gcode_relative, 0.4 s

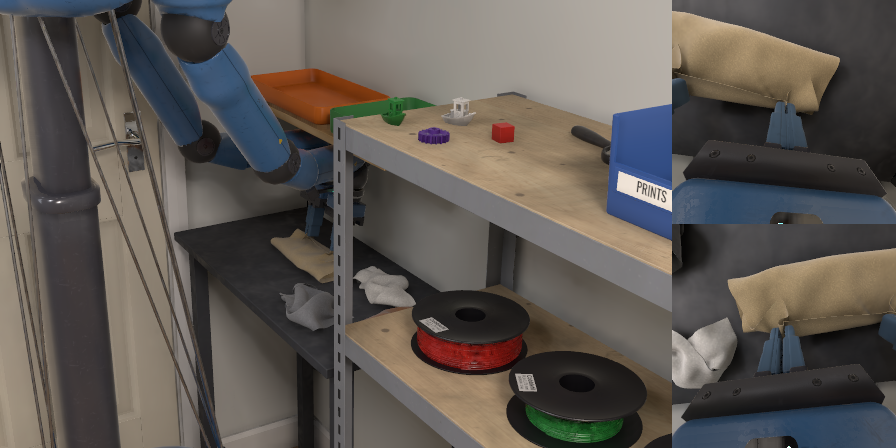R 505 39 43, -19 1 -98, 0 100 1, 7. L 512 174 43, -21 0 -98, -1 100 0, 2. Base. Camera -527 -1724 899, 47 81 -36, 86 -50 0

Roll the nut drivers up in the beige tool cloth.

T1 G91 G1 X0.0 Y0.0 Z0.0 A0.2 B-0.1 C-0.1 S35.8
T2 G91 G1 X0.2 Y-0.3 Z-0.5 A0.2 B-0.1 C0.1 S29.8
